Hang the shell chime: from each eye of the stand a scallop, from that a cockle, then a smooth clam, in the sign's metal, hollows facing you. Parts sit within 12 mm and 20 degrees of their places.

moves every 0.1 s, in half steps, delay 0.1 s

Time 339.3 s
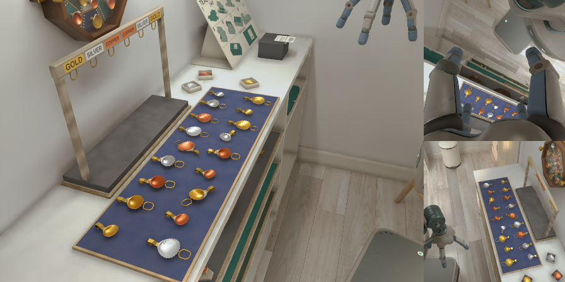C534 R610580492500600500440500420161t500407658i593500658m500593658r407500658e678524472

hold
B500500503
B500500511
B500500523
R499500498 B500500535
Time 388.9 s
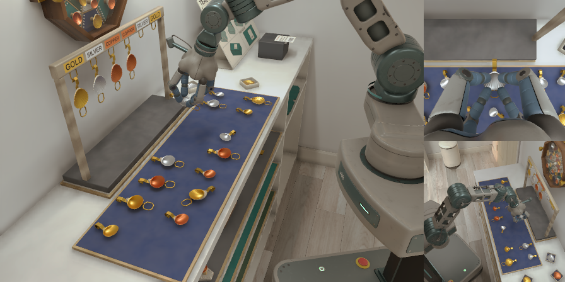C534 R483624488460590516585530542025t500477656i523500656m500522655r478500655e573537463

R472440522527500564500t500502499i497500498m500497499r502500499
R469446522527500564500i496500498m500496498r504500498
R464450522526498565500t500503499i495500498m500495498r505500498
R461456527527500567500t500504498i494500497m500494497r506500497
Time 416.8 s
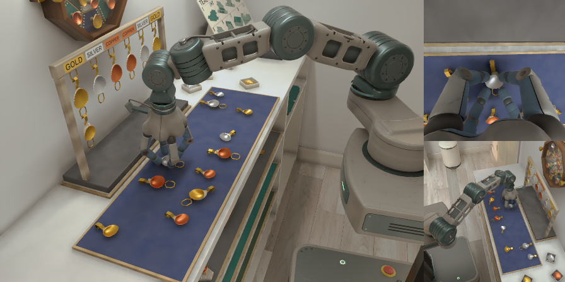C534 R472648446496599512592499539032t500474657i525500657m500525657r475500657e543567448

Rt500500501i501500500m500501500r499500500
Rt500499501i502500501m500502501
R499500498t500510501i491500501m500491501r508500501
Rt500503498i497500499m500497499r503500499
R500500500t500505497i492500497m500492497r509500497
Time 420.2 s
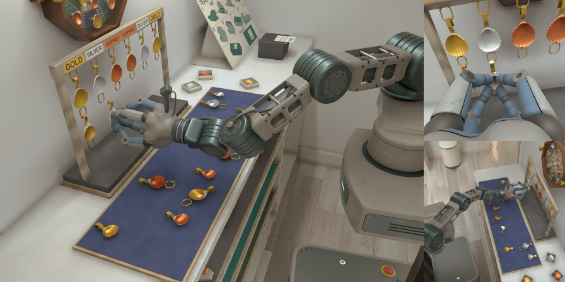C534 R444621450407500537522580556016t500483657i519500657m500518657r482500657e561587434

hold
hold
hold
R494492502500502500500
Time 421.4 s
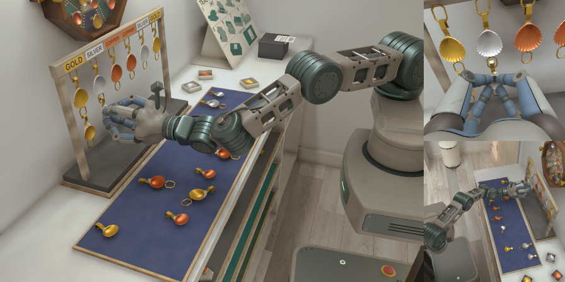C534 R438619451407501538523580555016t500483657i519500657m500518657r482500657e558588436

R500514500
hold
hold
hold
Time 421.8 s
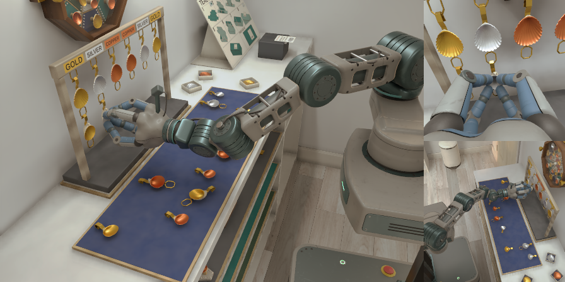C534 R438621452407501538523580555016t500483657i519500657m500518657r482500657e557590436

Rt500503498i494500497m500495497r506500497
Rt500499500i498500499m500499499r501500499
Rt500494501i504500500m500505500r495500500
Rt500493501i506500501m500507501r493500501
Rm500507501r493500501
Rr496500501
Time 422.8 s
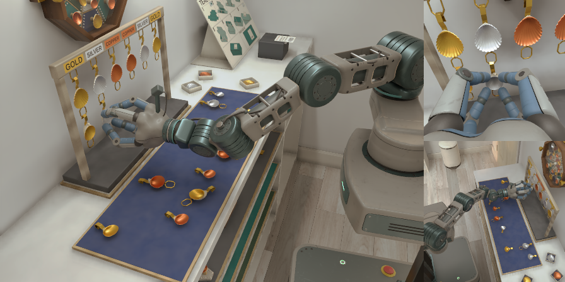C534 R438621452407501538523580555031t500475657i524500658m500525658r475500658e557590436

R511500495t500491500i509500500m500509500r491500500
R524502488500500497500
R537502479497500482500
R544502472494502463500m500503500
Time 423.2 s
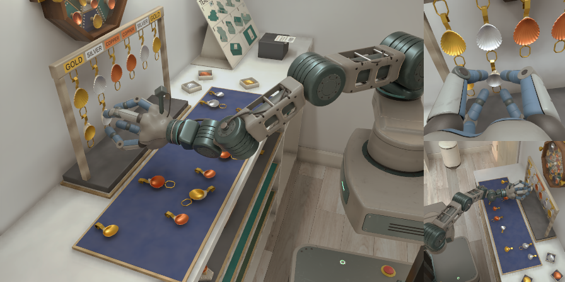C534 R442622450407503538525580555045t500468657i531500658m500532658r468500658e559589435

R549504461489502442500
R548512454485500430500
R547518452483498424500
R544522452484496421500
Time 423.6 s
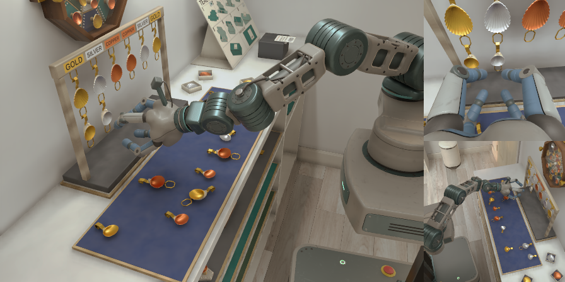C534 R452625442417543536556567549048t500467657i533500658m500533658r466500658e566570433

R537526452483492419500
R533530453481492421500
R531536457479492422500
R527542459479490424500
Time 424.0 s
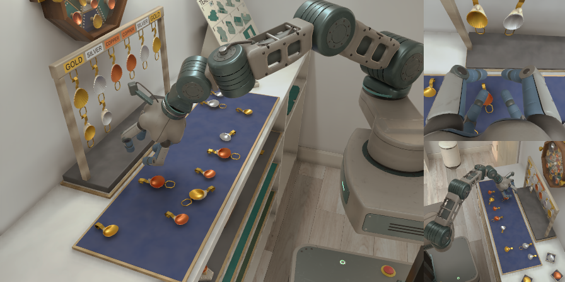C534 R462633430459588523584527547048t500467657i533500658m500533658r466500658e554561436

R520544469481492438500
R511544478484494453500
R506534488489496471500
R502526496494498485500
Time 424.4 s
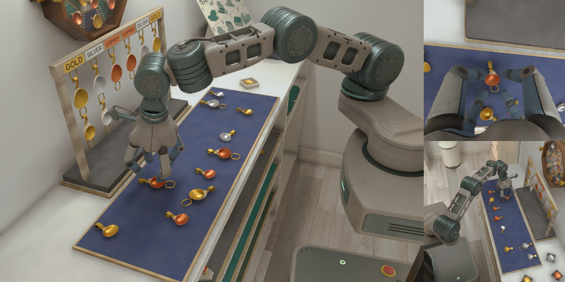C534 R466641425490599513587502550048t500467657i533500658m500533658r466500658e541564436

R502514499
R500506500
hold
hold
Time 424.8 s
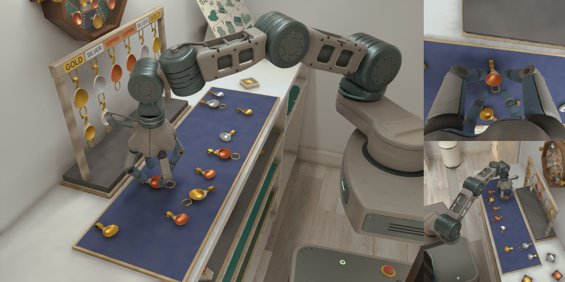C534 R467644425494599511586499550048t500467657i533500658m500533658r466500658e538567437

R500508500t500505500i494500500m500495500r506500500
R502514499
R502518499t500505500i494500500m500495500r506500500
R502516499t500505500i495500500m500495500r505500500
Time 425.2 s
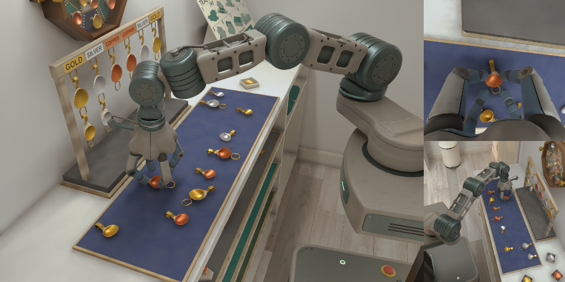C534 R467646425494599511586499550039t500471657i528500658m500529658r471500658e538568437

R500512500t500503499i495500498m500495498r505500498
R500508500t500503500i498500500m500497500r502500500
Rt500503499i495500498m500495498r505500498
Rt500499500i501500500m500501500r499500500
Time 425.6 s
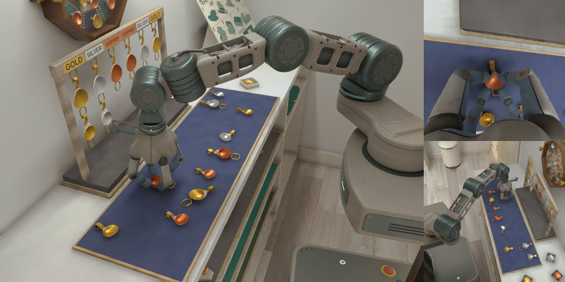C534 R467648425494599511586499550031t500475657i524500657m500525657r475500657e538569437

Rt500502499i496500498m500496498r504500498
Rt500503499i494500498m500495498r506500498
Rt500505498i492500497m500493497r508500497
Ri493500498m500494498r507500498
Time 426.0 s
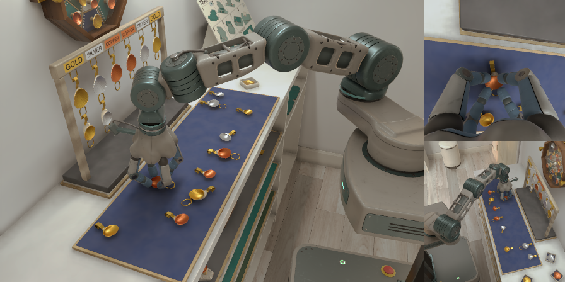C534 R467648425494599511586499550025t500477656i520500655m500521655r480500655e538569437

Rt500504499i494500498m500494498r506500498
Rt500503499i493500497m500494498r507500497
Rm500495498
hold
hold
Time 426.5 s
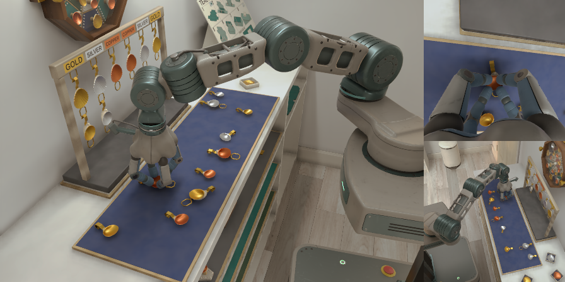C534 R467648425494599511586499550018t500481655i519500655m500518654r481500655e538569437

hold
R500498500
R500492500
R500482503
R499472506501500502500
R499456513502502510500
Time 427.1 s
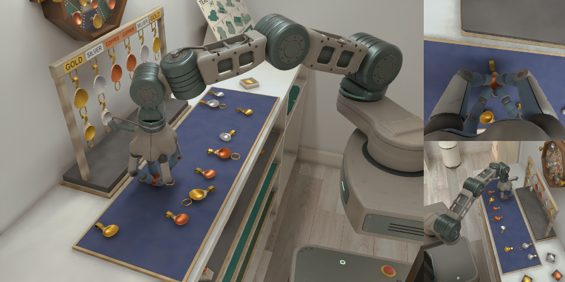C534 R467646425494599511586500550018t500481655i519500655m500518654r481500655e538568437

R497442524507504524500
R495440542514506541500
R493444553516506555500e595470507
R492454559518506561500
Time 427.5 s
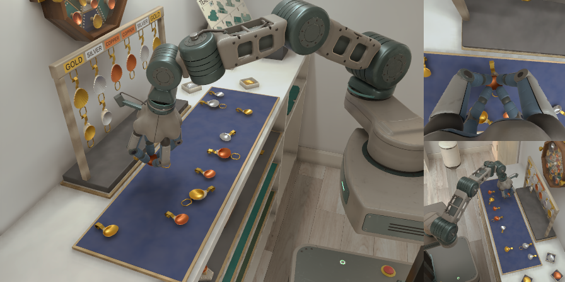C534 R465633433467593519585520548018t500481655i519500655m500518654r481500655e553559439

R490462563519508565500
R485472562517506566500e576480501
R485476562515506567500e553476502
R483482563514504566500e527490503
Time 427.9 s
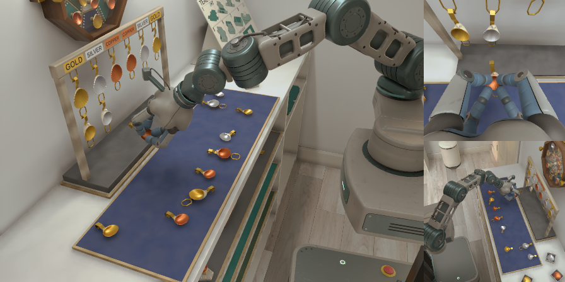C534 R461625447430565531570552548018t500481655i519500655m500518654r481500655e569555440

R480488563514502566500e506520501
R476492563513502567500
R472494561513500567500
R471498549510498556500e482602505
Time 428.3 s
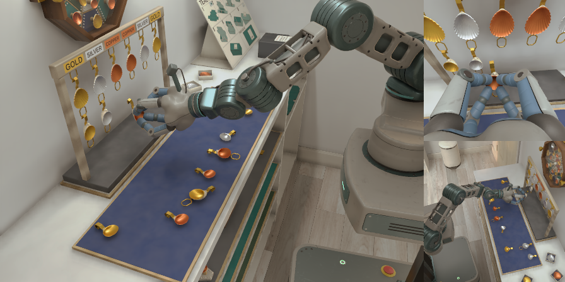C534 R456622459411528536545573552018t500481655i519500655m500518654r481500655e569560440

R475500537508498543500e493602507
R481500525505500528500e493574507
R486502515503500515500e492544506
R491504509
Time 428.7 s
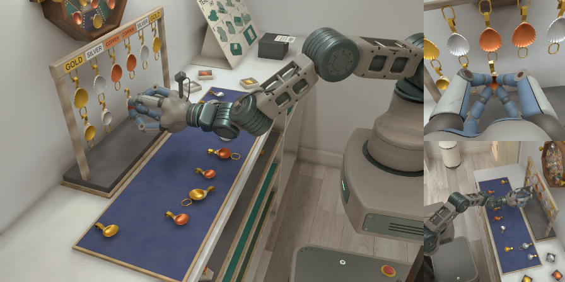C534 R451620466407502537523580556018t500481655i519500655m500518654r481500655e566578441

R497502502
R497500500t500499501i497500499m500499500r503500499
hold
hold
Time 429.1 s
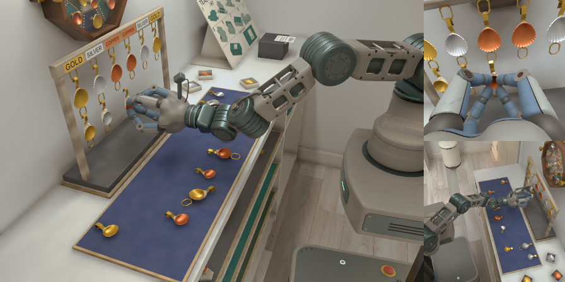C534 R450621467407500537522580556018t500480655i519500655m500517654r481500655e566580442

hold
R492492503500500503500
R487486506499502506500
R483488507
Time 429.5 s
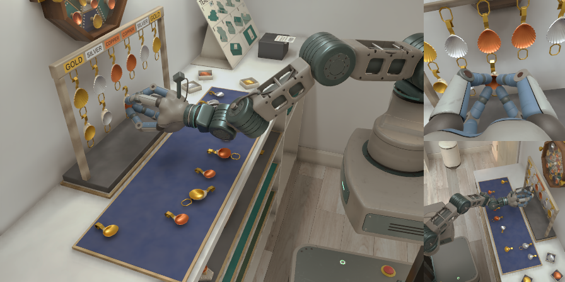C534 R449619467407498537521580556018t500480656i519500655m500517655r481500656e565581442

R483494507
R483498507
R486504508
R492508503
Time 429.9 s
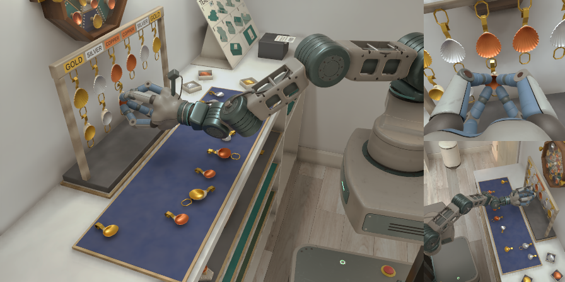C534 R445619468407498537521581555018t500480656i519500655m500517655r481500656e563582443

R498512501
R500514500
R500514500
R500508500
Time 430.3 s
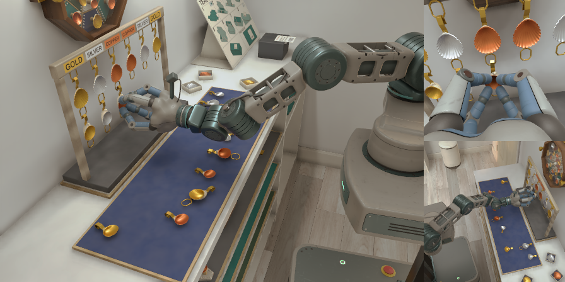C534 R445621469407498537521580556018t500480656i519500655m500517655r481500656e562584444

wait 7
Ri498500499m500501500r503500499
Rt500499500i501500500m500503501r499500500
Rt500497501i504500501m500506502r496500501
Rt500496502i506500502m500507503r495500502
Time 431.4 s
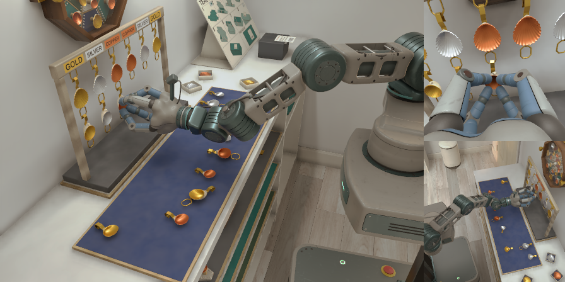C534 R445622469407498537521581556019t500480656i519500655m500518655r481500656e561585444

Rr495500502
Rt500498501
hold
Rt500497500i503500500m500502500r497500500
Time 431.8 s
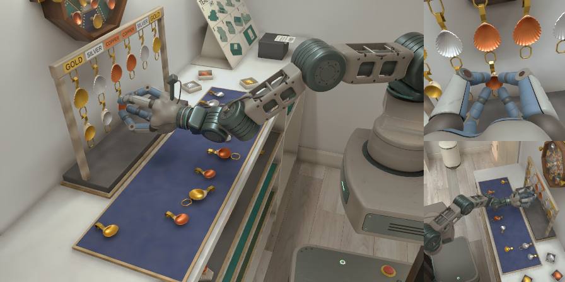C534 R445622469407498537521581556029t500476658i524500657m500524657r476500657e561585444

R508500497t500491500i509500500m500509500r491500500
R519500492499500498500i509500500
R537500486496500488500
R553500482493502473500
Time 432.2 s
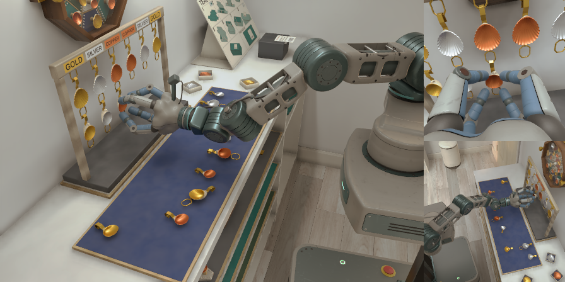C534 R447622468407499537521581555042t500469658i530500657m500530657r470500658e563584443

R573502478490502458500e541382489
R588506475485502444500e548358498
R594510478483500437500e557366512
R597512478483500434500e551386521
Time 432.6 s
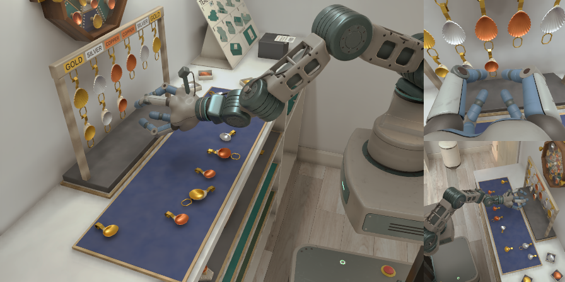C534 R461623464411527537543575550047t500467658i533500657m500533658r467500658e572562441

R597516478483500434500e539400529
R593520479483498434500e532428529
R591522480482498432500
R591524480482498432500
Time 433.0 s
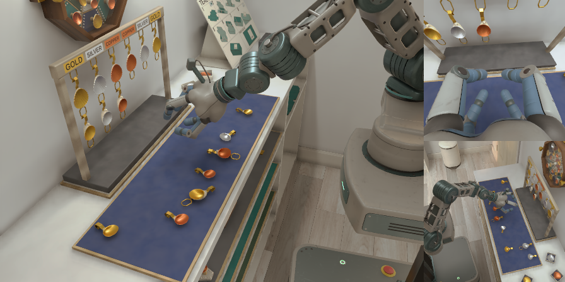C534 R482628459433567531573553543048t500467658i533500657m500533658r467500658e581541446

R584532480480496433500
R581540483480496433500
R566542486482496442500
R545542491485498454500
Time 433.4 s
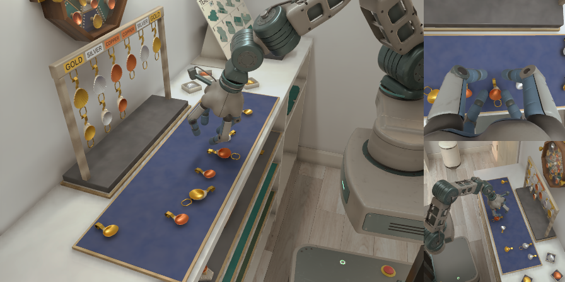C534 R502635455472594520590519540048t500467658i533500657m500533658r467500658e581538451

R527536496488498469500
R513528498493498483500
R504516499
R502508499
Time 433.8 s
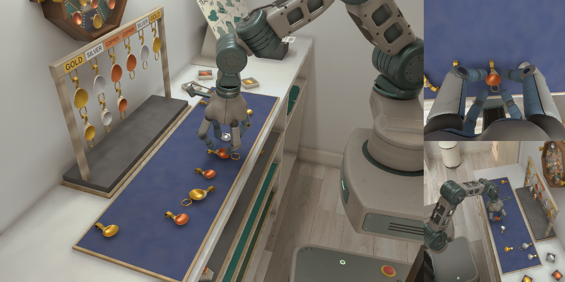C534 R509643454494599512591500541048t500467658i533500657m500533658r467500658e574541453

hold
hold
R500508500500504500500t500503500i498500500m500498500r503500500
R500514500t500505500i496500500m500495500r505500500
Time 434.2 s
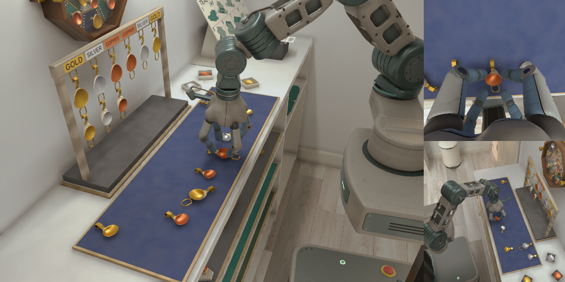C534 R509644454495599511591500541048t500467658i533500657m500533658r467500658e573541453

R500518500500504500500t500505500i496500500r505500500
R500516500t500505500i496500500m500495500r505500500
R500512500t500504500i496500500m500495500r504500500
R500508500i496500500
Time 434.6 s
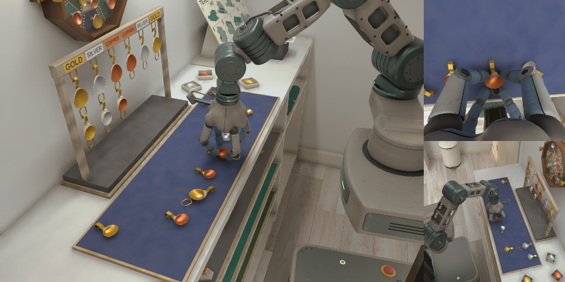C534 R509648454495599512592500539036t500473658i529500657m500528658r472500658e572543453

Rt500503499i497500499m500497499r504500499
Rt500506498i493500497m500492497r508500497
Rt500505500i495500500m500495500r506500500
Ri491500501m500492501r503500501
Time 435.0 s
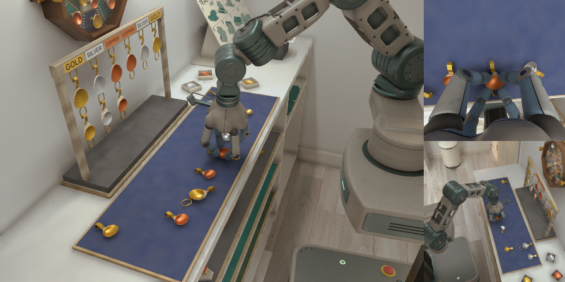C534 R509648454495599512592500539023t500479656i523500656m500521656r479500656e571543453

Rt500503501i493500502m500498502r502500502
Rt500504501i497500501m500496501r504500501
Rt500501500m500499500r501500500
Rt500503498i496500497m500494497r505500497
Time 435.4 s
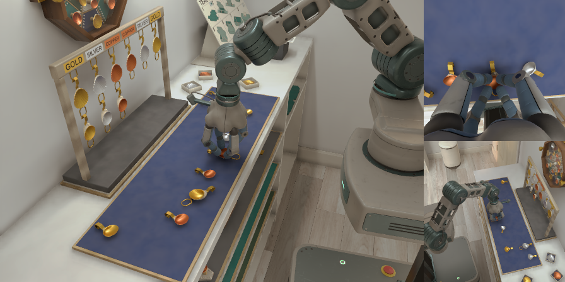C534 R509648454495599512592500539017t500482658i518500658m500518658r481500658e571543453

Rt500505497i491500496m500490495r509500495
Rt500506496i488500494m500487493r512500494
Rm500488494
hold
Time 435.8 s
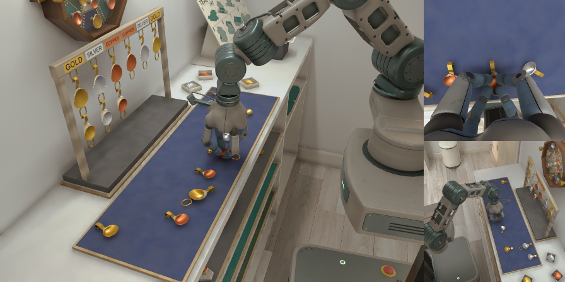C534 R509648454495599512592500539016t500482656i518500657m500517657r482500657e571543453

hold
R500498500
R500494500
R498484501e507500500
R495470503e513498501
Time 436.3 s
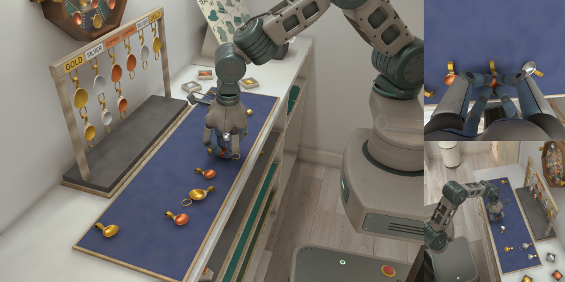C534 R509647454495599512592500539016t500482656i518500657m500517657r482500657e572543453

R484454509505500511500e523484498
R473444517508502526500
R455442526513502542500
R443444537518502553500
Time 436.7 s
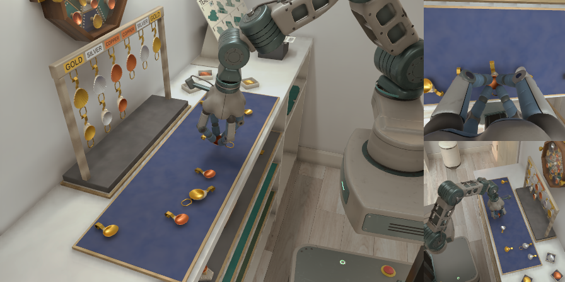C534 R505637457483597515592510538016t500482656i518500657m500517657r482500657e577540453

R434454541521502561500
R430464544520502564500
R429472545519500565500
R426478544520500567500
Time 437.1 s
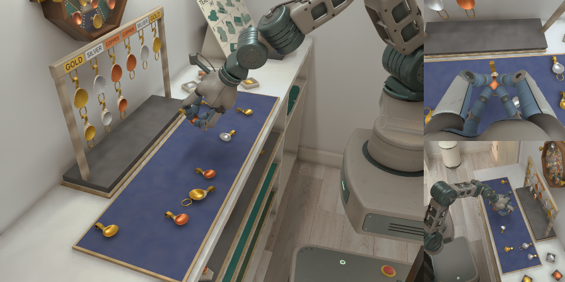C534 R489627466444578528580543540016t500482656i518500657m500517657r482500657e585537452

R424482545520500567500e472548488
R423486544519500565500e456568489
R422490545517500566500
R420494543517498566500
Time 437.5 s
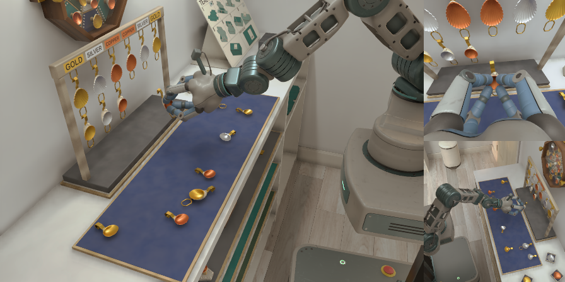C534 R472622475416540536553570547016t500482656i518500657m500517657r482500657e579546450

R433500537516496555500e447612508
R451502527511498541500e465606505
R468500517507498527500e483574507
R478502510503498515500e485546506
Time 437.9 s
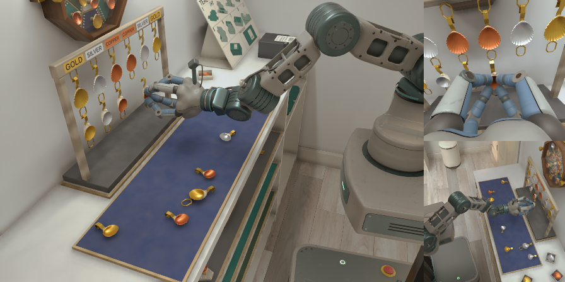C534 R458621482407503537525580555016t500482656i518500657m500517657r482500657e568570451

R487502506502500506500
R494502502501500502500
hold
hold
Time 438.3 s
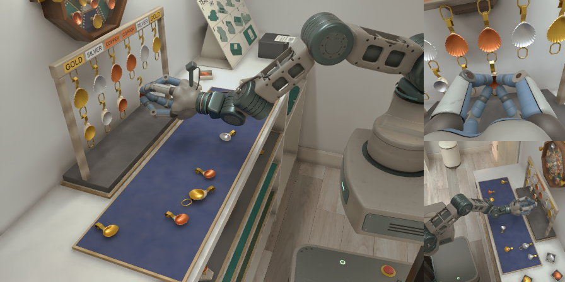C534 R456621483407500536522580556016t500482656i518500657m500517657r482500657e566572452

hold
R495492503502500499500
R489484505502502496500
R485486506
R482492505
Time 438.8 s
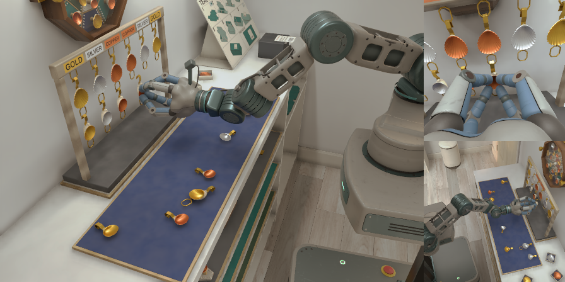C534 R455618484407501537524579557016t500482656i518500657m500517657r482500657e566571452

R483500507
R487504506
R492508503
R497510502
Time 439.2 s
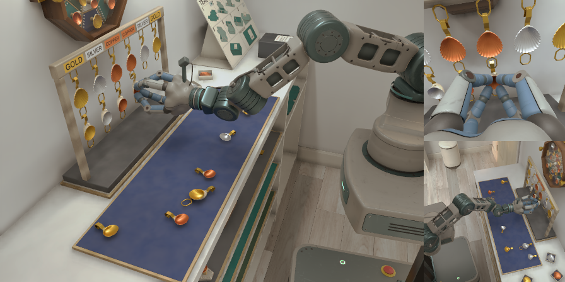C534 R452619485407502537524579557016t500482656i518500657m500517657r482500657e564572453

R500512500
R502514499
hold
hold
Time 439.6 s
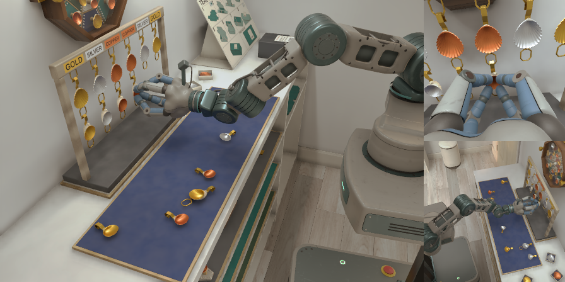C534 R452621485407502537524579556016t500482656i518500657m500517657r482500657e563574453

R500500500
hold
Rr511500494
Rt500503498i493500496m500493495r507500496
Rt500498500i501500499m500501499r500500499
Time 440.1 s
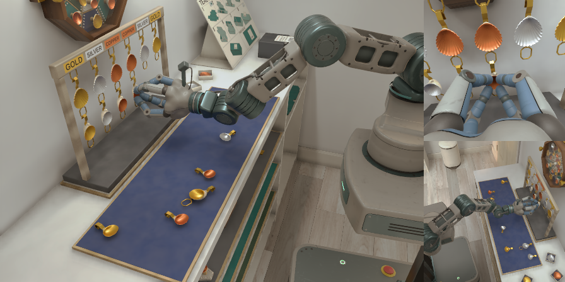C534 R452622485407502537524579557016t500482656i518500657m500517657r482500657e563574453

Rt500494501i506500500m500507500r495500500
Rt500493502i507500501m500508501r494500501
Rr493500501
Rr497500501
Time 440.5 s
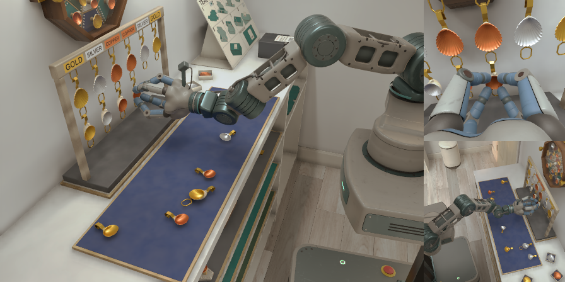C534 R452622485407502537524579557028t500477657i523500657m500523657r477500657e563574453

Rm500501500
hold
hold
R511500495t500496500i504500500m500504500r496500500
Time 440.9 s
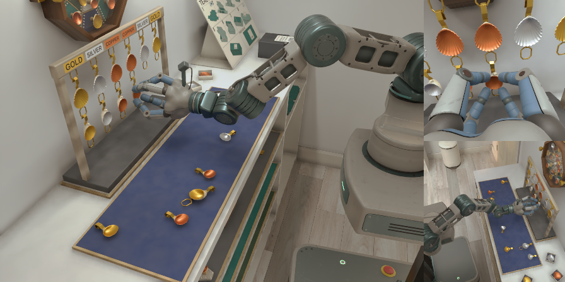C534 R452622485407502537524579557031t500475658i525500657m500525658r475500658e563574453

R524500493499500496500t500491500i509500500m500509500r491500500
R539498500496500483500m500508500
R552500512491500470500
R567504534487502453500
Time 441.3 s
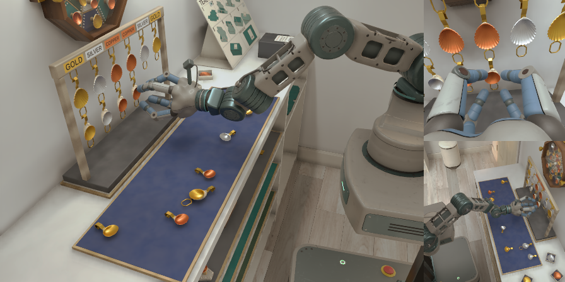C534 R458622485408510537530578555046t500467658i532500657m500532658r468500658e566569453

R577508551485502440500
R578510560483500437500
R575514562483498437500
R570518566481498435500
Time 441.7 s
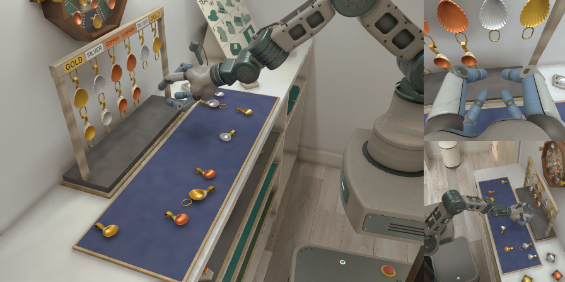C534 R476625498423554534564561546048t500466658i534500657m500533658r466500658e581546463

R568520570481498435500
R566524571480498436500
R566528571480498436500
R562534571481498438500e452526558
